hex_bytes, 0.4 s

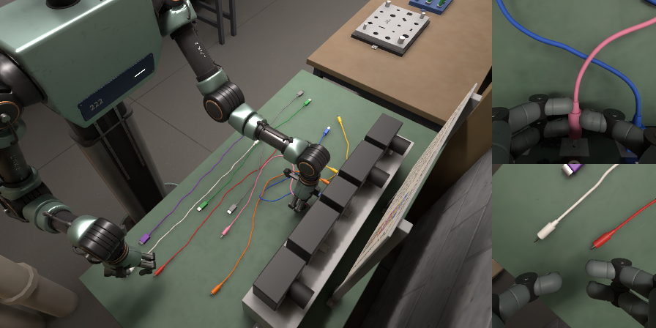R -316 867 250, 0 100 0, 97 0 24, 21, tips 0 -20 130, 12 18 130, -12 19 131. L 171 926 483, 0 100 -4, 67 3 74, 5, tips 0 13 128, 12 -8 130, -12 -10 130. Base. Camera 954, -1 82 57, 100 2 0

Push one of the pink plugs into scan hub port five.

800800800800800800D4980080080080080080080080080073D8127F17F97EF801FFF800800800800800800800800800800800800
